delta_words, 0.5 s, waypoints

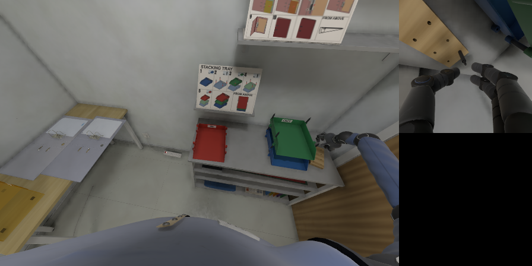R 962 866 599, 32 84 44, -34 -34 88, 23, tips 0 -24 176, 15 22 178, -15 22 178. Base. Camera 977, -1 78 63, 100 1 0

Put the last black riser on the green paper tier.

R right 5 down 47 away 7 cw 1 tipright 1 open 1t500499500i500501499m500500500 B500500500
